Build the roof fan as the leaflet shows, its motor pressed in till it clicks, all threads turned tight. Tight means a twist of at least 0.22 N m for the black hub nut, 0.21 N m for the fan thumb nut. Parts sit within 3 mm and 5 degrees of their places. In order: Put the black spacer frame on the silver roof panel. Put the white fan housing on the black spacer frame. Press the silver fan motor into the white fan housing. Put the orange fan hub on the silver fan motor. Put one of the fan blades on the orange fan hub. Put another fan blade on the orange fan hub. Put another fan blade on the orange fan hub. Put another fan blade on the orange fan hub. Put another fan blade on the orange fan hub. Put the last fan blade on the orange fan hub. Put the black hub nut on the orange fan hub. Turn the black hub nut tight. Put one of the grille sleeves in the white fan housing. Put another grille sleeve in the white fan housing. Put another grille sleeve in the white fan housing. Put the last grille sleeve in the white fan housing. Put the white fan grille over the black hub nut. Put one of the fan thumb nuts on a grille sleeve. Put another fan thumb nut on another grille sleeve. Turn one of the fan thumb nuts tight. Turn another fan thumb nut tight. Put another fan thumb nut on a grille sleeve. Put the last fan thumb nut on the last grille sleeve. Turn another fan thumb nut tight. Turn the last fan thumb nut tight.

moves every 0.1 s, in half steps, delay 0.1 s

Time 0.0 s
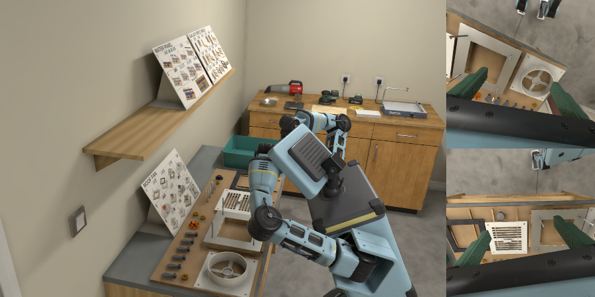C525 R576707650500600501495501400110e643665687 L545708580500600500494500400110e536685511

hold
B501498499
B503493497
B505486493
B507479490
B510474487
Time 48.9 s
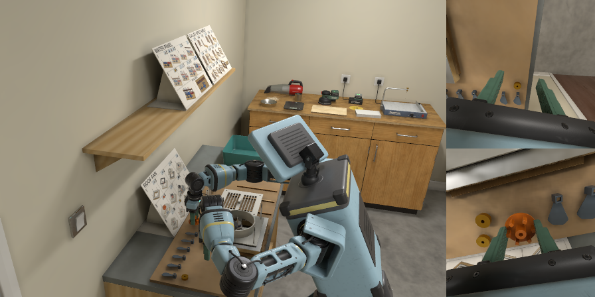C525 R471770632500600500476500403046e541716664 L493741537500600500459500409058e514702466

R552394485498490499500
R563406482499490497500
R575422478499492497500e522460537
R594454473499492497500
R610484469499490497500
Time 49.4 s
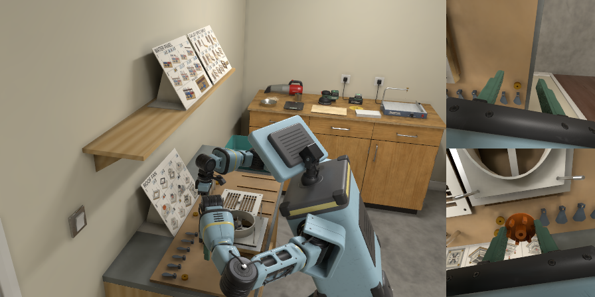C525 R486744628499600500484500401046e546704674 L493740537500600500459500409058e514702466

R617500466498490499500e534492551
R616504468498490499500e534476544
R605516470499492497500
R586530475499494497500
R553542486499496497500
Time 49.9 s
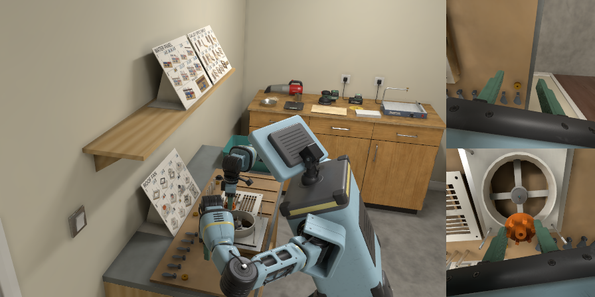C525 R515743620499600500492500400046e554701686 L493740537500600500459500409058e514702466

R523542493
R507528497
hold
hold
hold
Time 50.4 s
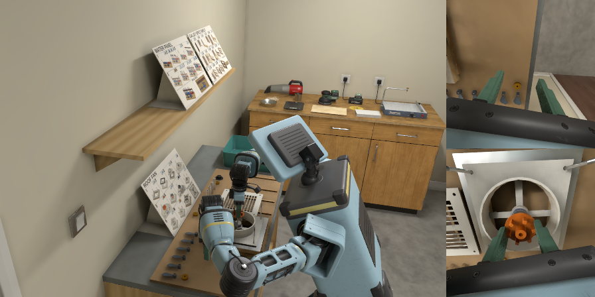C525 R522751618500600500494500400046e555706688 L493740537500600500459500409058e514702466

R500502500
R499508502
R499510502
R499510502
R499510502
R499512502
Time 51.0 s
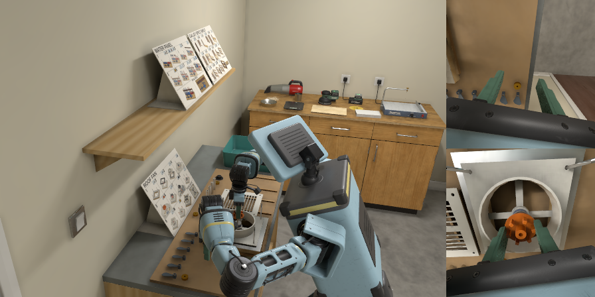C525 R522752619500600500494500400046e555707688 L493740537500600500459500409058e514702466

R500512500
R500512500
R500510500
R500510500
R500510500
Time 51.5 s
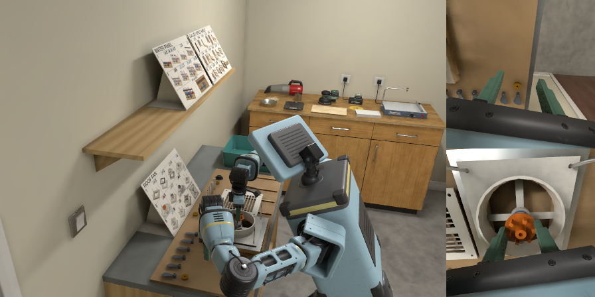C525 R522756619500600500494500400046e555709688 L493740537500600500459500409058e514702466

R500510500
R499510502
R499512502
R500512500
R502512501
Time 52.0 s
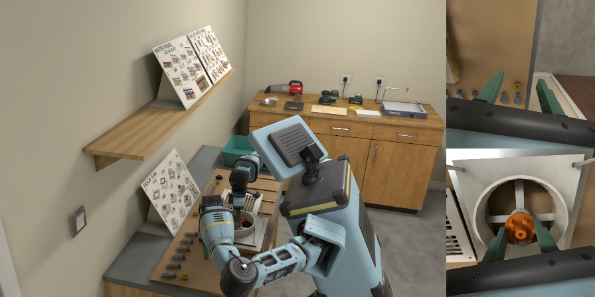C525 R522758619500600500494500400046e555710688 L493740537500600500459500409058e514702466

R502512501
R499512502
R499512502
R499510502
R499508502
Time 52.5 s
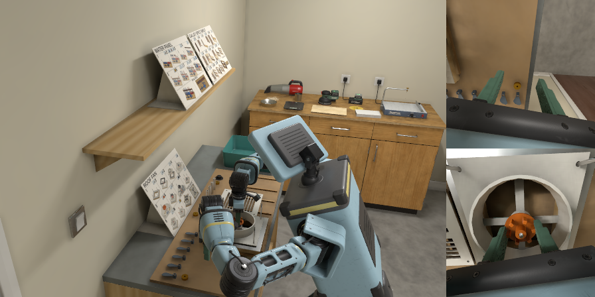C525 R522761619500600500494500400046e556712688 L493740537500600500459500409058e514702466

hold
hold
R499500502
hold
hold
hold
R500500500
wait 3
R500500500500500500514
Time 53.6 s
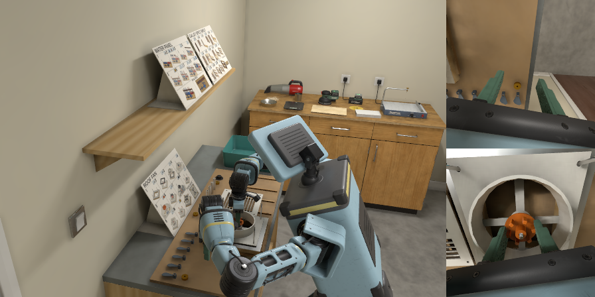C525 R522762619500600500494500400046e555712688 L493740537500600500459500409058e514702466

hold
hold
hold
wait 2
R500482500 L484510504500498500468
R501458503 L464520509500496500500
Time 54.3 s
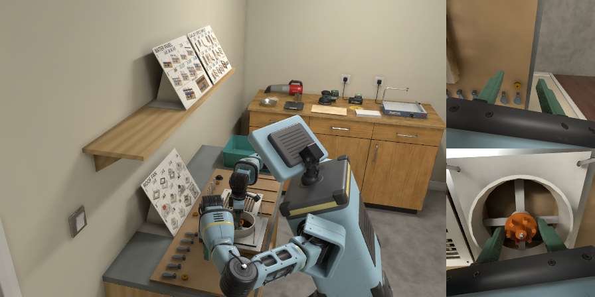C525 R522762619500600500494500400060e555712688 L493740537500600500459500409058e514702466

R504428509 L441532516500494500500
R510412525 L425542520500492500500
R523424559500498500500 L411552523500490500500
R535452592 L405554524500490500500e470516549
R543478610498498499500 L408552524499490502500e471514551
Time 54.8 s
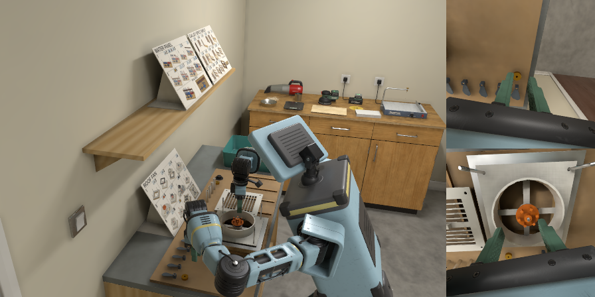C525 R524744625499600500495500400060e560704693 L476749541500600500465500406026e508706473

R544490616e596502573 L416544522499490502500e476512551
R544498616 L437534515
R544496616 L457522509501496503500
R546500617501498498500 L481514505
R546496617 L493502503
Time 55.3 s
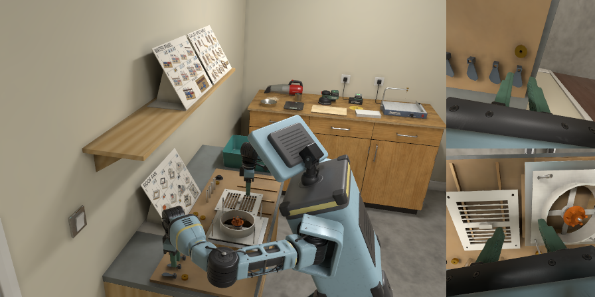C525 R536741656500600499495499400060e587706711 L457760546501600500472500404026e502709485

R546498617502498501500
R544498616
R543498610e590504510
R539498601e577500505
R529500579e556500501
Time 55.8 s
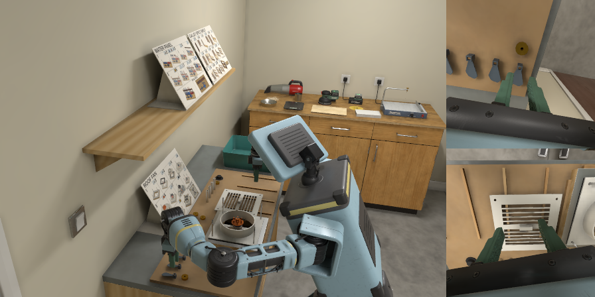C525 R548740687500600500497500400060e615709718 L456760547500600500472500404026e502710485

R520500552
R509500524
R502500508
hold
R500500500500498500500
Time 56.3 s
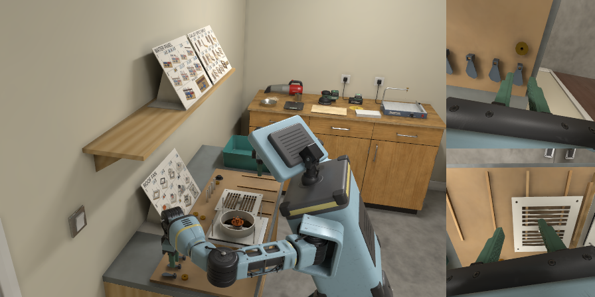C525 R553740699500600500497500400060e623709718 L456760546500600500472500404026e502710485

hold
hold
L500518500
L501538503500498500500
L501552503
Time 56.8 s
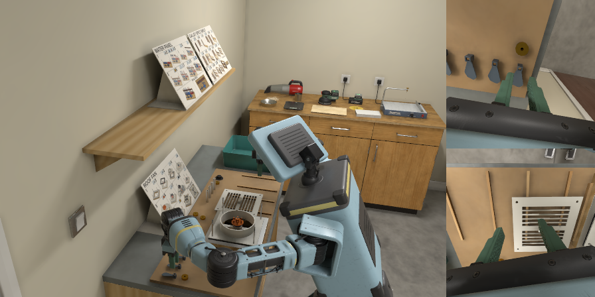C525 R553740699500600500498500400060e623709718 L456763547500600500472500404026e502710485

L501554503500498500500
L502550501
L502538501
L500520500
hold
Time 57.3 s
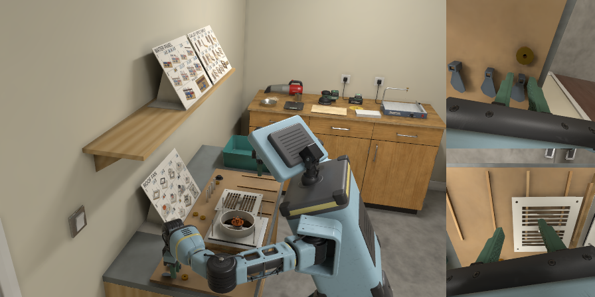C525 R553740699500600500498500400060e623709718 L456775547500600500474500404026e502716486

hold
L500500500500500500474
hold
hold
hold
hold
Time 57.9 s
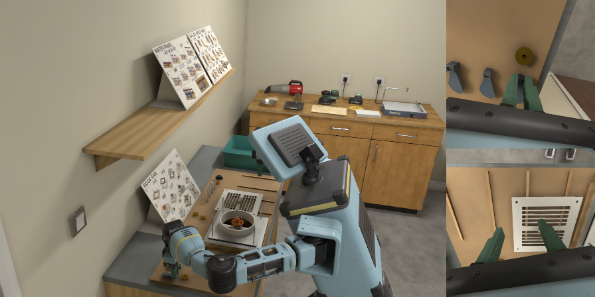C525 R553740699500600500498500400060e623709718 L456775547500600500474500403011e502717486

hold
L501480503
L504458505e501476498
L517436522502502501500e497466505
L534426544500506500500
L550430564500508500500
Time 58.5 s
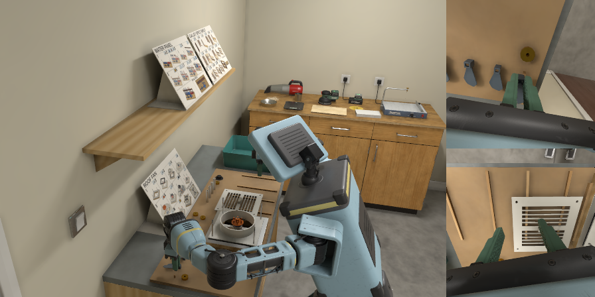C525 R553740699500600500498500400060e623709718 L459766550499600500473500404011e502712486

L560434574500510500500
L564438579500510500500
L566438580500510500500e489466552
R500500500 L568440581500510500500e492462556
L568444581502512501500e493464561
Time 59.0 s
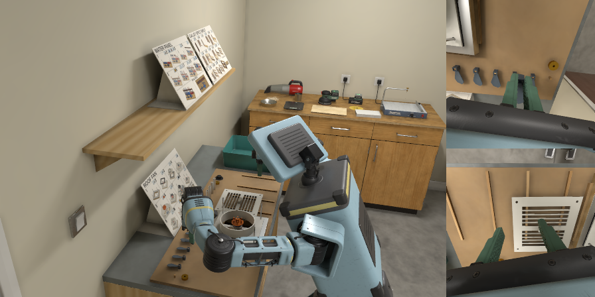C525 R553740699500600500498500400060e623709718 L475748570499600500464499407011e499705496

L569456587502512501500e494472571
L572468589500510500500e497474578
L576482591500510500500
L577494592502512501500
L576500594502512501500
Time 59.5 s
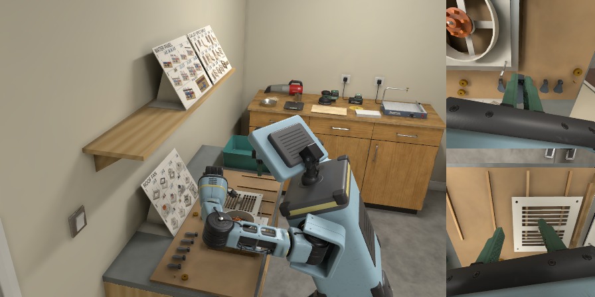C525 R553740699500600500498500400060e623709718 L495739593498600500454499411011e498697516

L576500594502510501500
L576502591502510501500e521486592
L573508587502510501500
L557530568502508501500
L538552545500506500500
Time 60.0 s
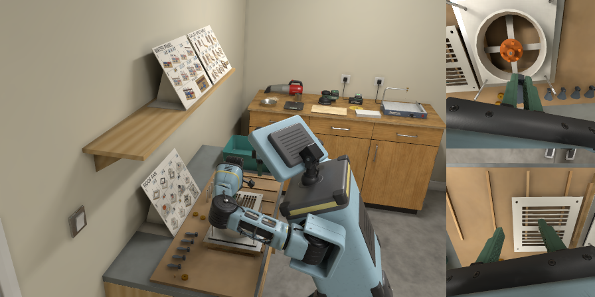C525 R553740699500600500498500400060e623709718 L515740617497600500446498416011e502695540

L517554522
L505544508
L500526500502500501500
hold
hold
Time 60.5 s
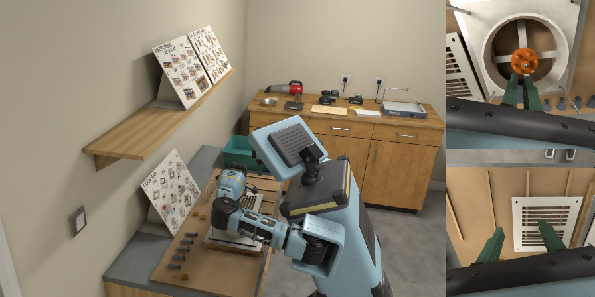C525 R552740699500600500498500400060e623709718 L518751622496600501444499417011e503701547

hold
L498508496499502497500
L497514493501502494500
hold
L498502499
L500500500
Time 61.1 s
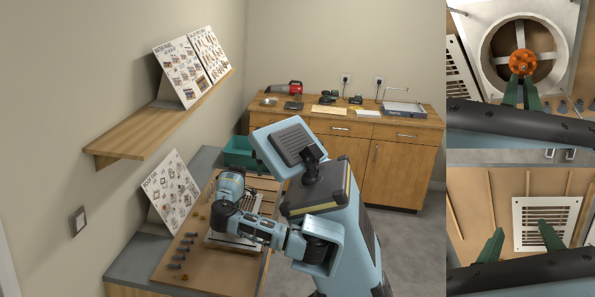C525 R552740699500600500498500400060e623709718 L518753621499600501444501417011e502703545

hold
L500502500
L500506500
L500510500498500499500
L500510500
L500512500
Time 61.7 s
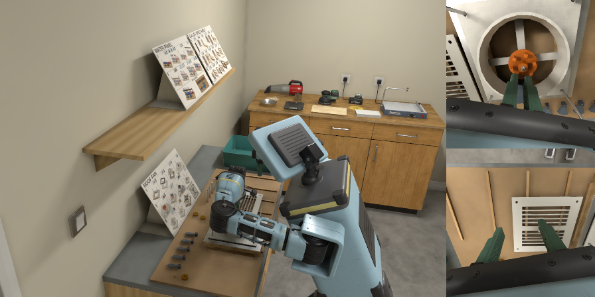C525 R553740699500600500498500400060e623709718 L518754621499600501444500417011e502703545

L500512500
L500512500
hold
hold
hold
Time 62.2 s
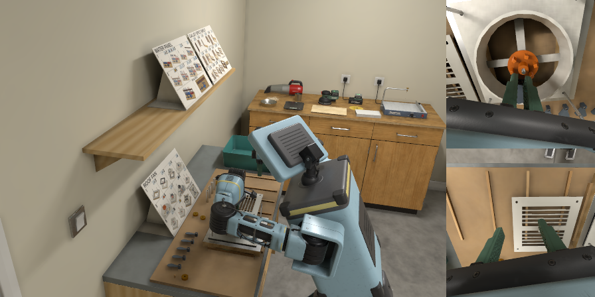C525 R553740699500600500498500400060e623709718 L518757621499600501444500417011e502705546

L500500500500500500510
L500500500500500500506
hold
hold
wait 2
L500480500
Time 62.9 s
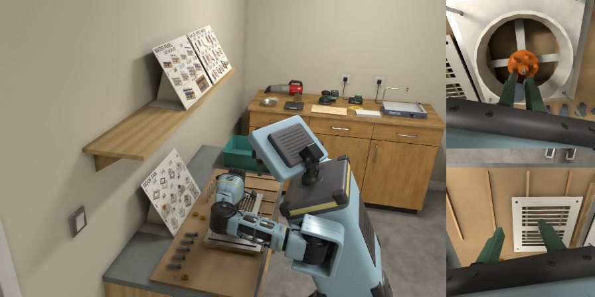C525 R553740699500600500498500400060e623709718 L518757621499600501444500417017e502705546

L497456498500500500509
L483432482500498500500e498462480
L466426463500496500500e493456461
L442448438500492500500
L423478420500488500500
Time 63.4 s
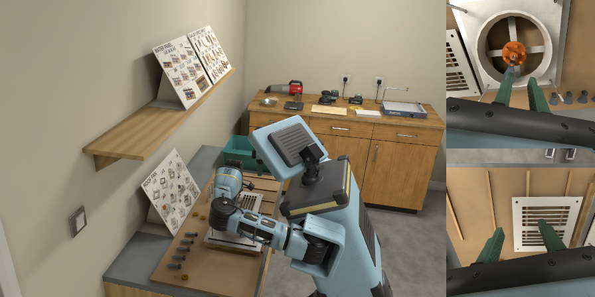C525 R553740699500600500498500400060e623709718 L513743615499600501445500416026e502698541

L413498412499488497500
L414502410498488499500
L414506410498486499500e492504418
L416510411497486501500
L418522412499488502500
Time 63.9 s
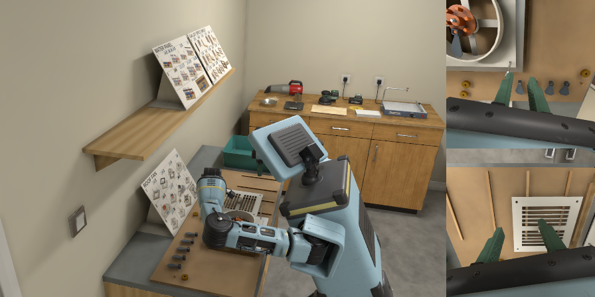C525 R553740699500600500498500400060e623709718 L490742592500600501456501410026e497699518

L418536415500488500500
L422548417498486499500
L425554419498488499500e506526445
L429554424499488502500e507520455
L434548431499490502500
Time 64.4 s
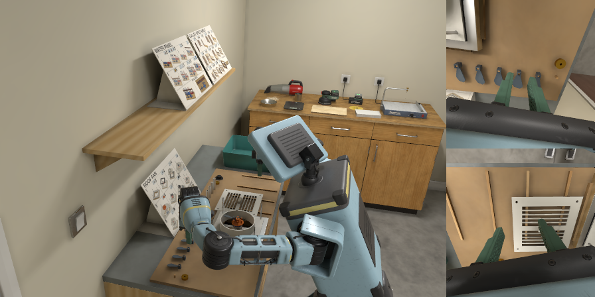C525 R553740699500600500498500400060e623709718 L469754569501600500466501406026e498705500

L451536446500492500500
L468528464500494500500
L484512483
hold
hold
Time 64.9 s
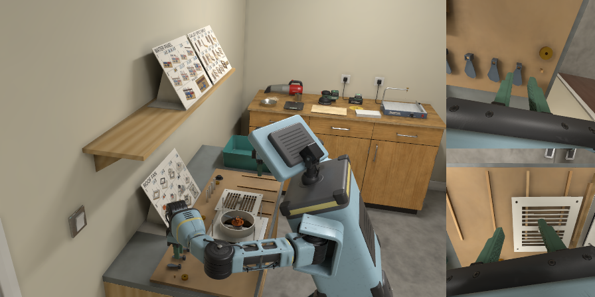C525 R553740699500600500498500400060e623709718 L459761559500600501472501404026e499710494

hold
L501516503
L501534505500498500500
L503550507
L504552505500498500500
L502548504
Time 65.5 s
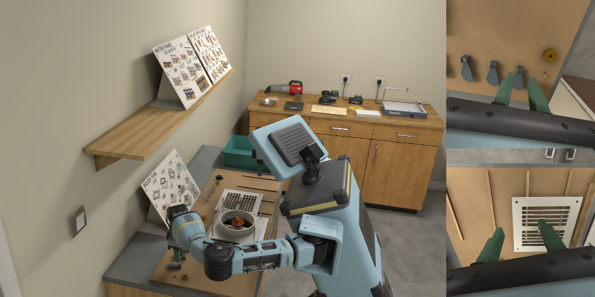C525 R553740699500600500498500400060e623708718 L459767560500600500473500404026e499713495

L502538501
L502522501
hold
hold
L500500500500500500474
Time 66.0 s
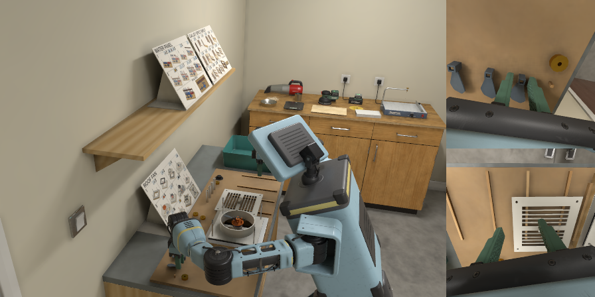C525 R553740699500600500498500400060e623708718 L460775561500600500473500404026e499717495

hold
hold
L501500503500500500500
hold
hold
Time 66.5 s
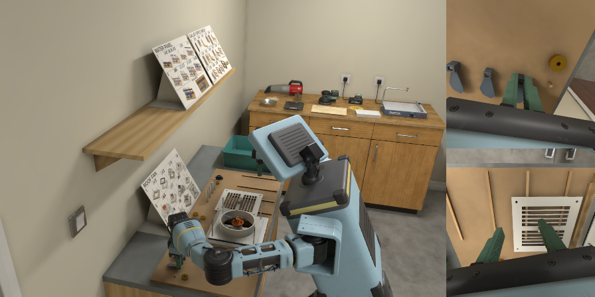C525 R552740699500600500498500400060e623708718 L460775560500600500474500404011e499717495

L501480503e498484499
L503458507e498474499
L516432519500494500500e499468506
L533418534502486501500e498462511
L546416547499480502500
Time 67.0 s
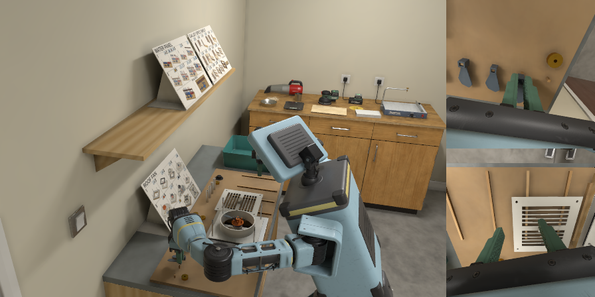C525 R552740699500600500498500400060e623709718 L461767562500600500475500403011e499712495

L557424556500474500500
L562422564500472500500
L566426564499472502500
L570436569499472502500e499458556
L576450575500472500500e501462559
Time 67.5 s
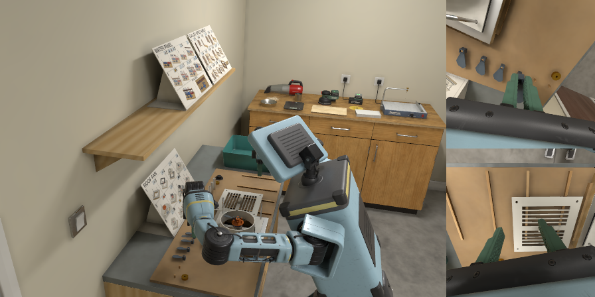C525 R552740699500600500498500400060e623709719 L476746577498600499498499400011e498702504

L580472580500472500500e503472565
L583488583500472500500e504478573
L585498583500474500500
L585502583499474502500
L584502582501474503500
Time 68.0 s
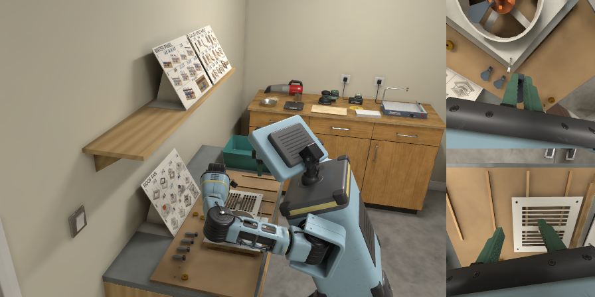C525 R553740699500600500498500400060e623709718 L498739598498600497524498403011e499694524

L580508577502474501500
L562530559500480500500
L541550539500486500500e510514541
L519554519
L506544506
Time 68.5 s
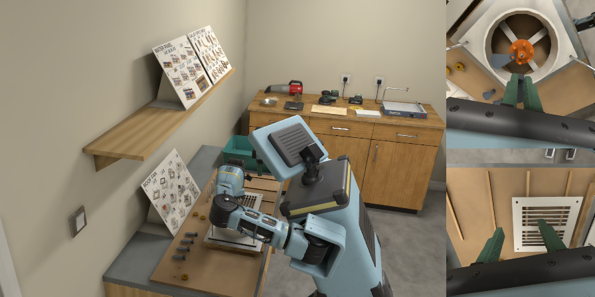C525 R553740699500600500498500400060e623709718 L516745615498600496543497410011e503695543

L502524501
L500508500
hold
hold
hold
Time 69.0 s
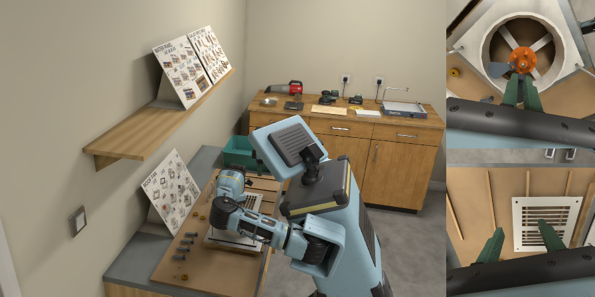C525 R553740699500600500498500400060e623709718 L517751616498600496543497410011e502698543

L501504498
L503508499502502501500
L502510501
L500510500501502503500
L500510500501502503500
L500510500502502501500
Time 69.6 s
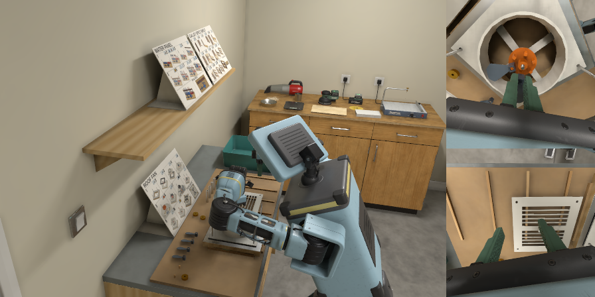C525 R553740699500600500498500400060e623709718 L517753616497600497542498409011e502699543

L500512500
L500512500
L500510500
L500510500
hold
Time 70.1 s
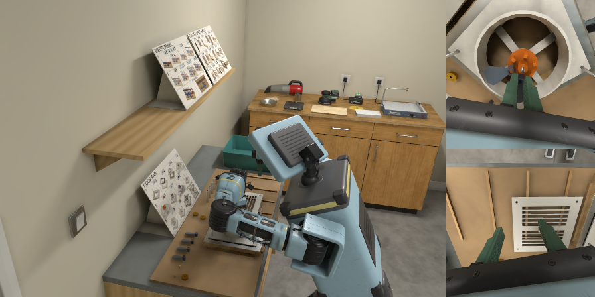C525 R553740699500600500498500400060e623709718 L517756616497600498541499409011e502700543

hold
hold
L500500500500500500510
L500500500500500500506
hold
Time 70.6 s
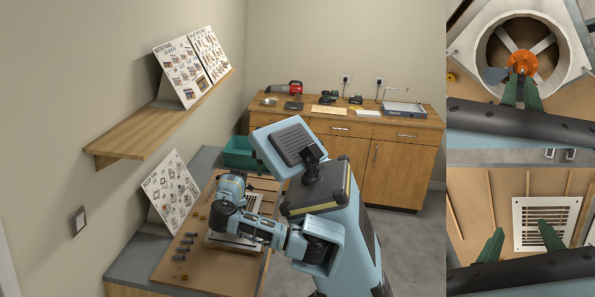C525 R553740699500600500498500400060e623709718 L518757616497600498541499409020e502701543

hold
hold
hold
L500480500
L497456498500500500509
L481434486500506500500
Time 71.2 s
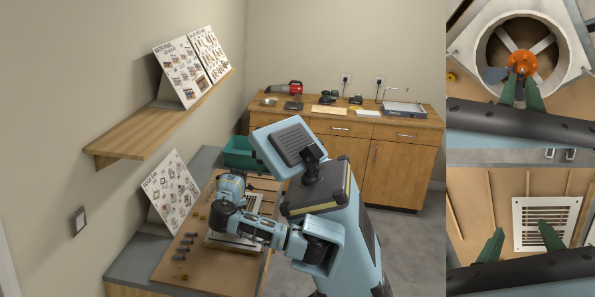C525 R552740699500600500498500400060e623709718 L518755616497600498541499409017e502700543

L460426469500514500500
L434448448499522497500e486476438
L413478431499528497500
L403498424499532497500
L402502423499534497500
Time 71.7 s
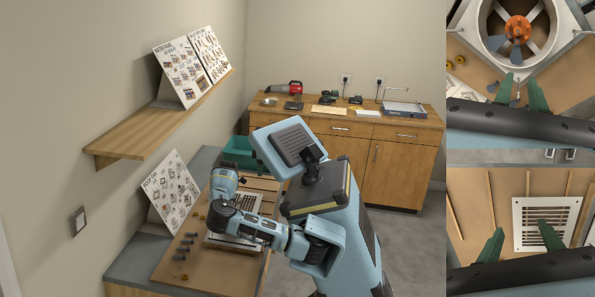C525 R553740699500600500498500400060e623709718 L504741606497600499527499404026e500695531

L403510424498534499500
L406518424500534500500
L411536427499534497500e497524440
L417554433499534497500
L426564441498532499500
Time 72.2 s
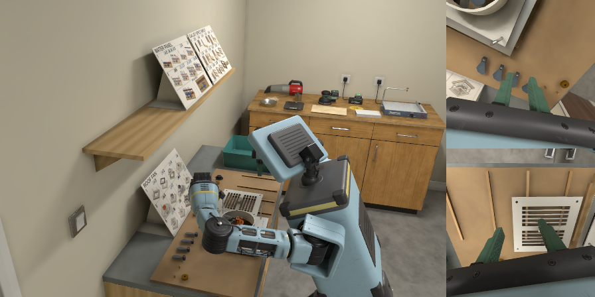C525 R553740699500600500498500400060e623709718 L479745585499600500496500400026e497701512

L436566447498528499500
L451552461500522500500
L467536473500514500500
L484516488500508500500
hold
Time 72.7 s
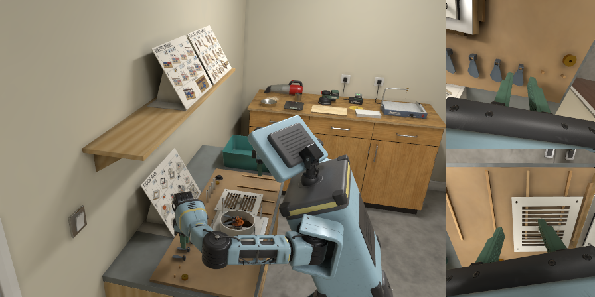C525 R552740699500600500498500400060e623709718 L463760573500600500473500404026e497709505

hold
hold
hold
L501518503
L502536504499498502500
L504550505
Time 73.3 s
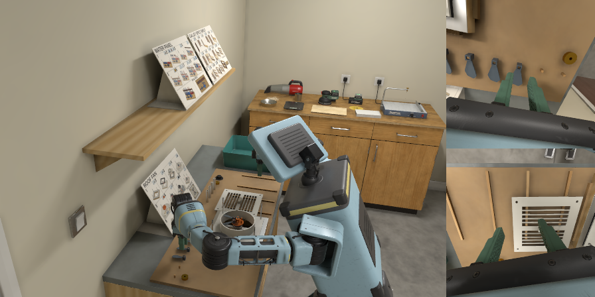C525 R553740699500600500498500400060e623709718 L463762573500600500472500404026e497710505

L504554505500498500500e500518504
L503550502
L500536500
L500522500
hold
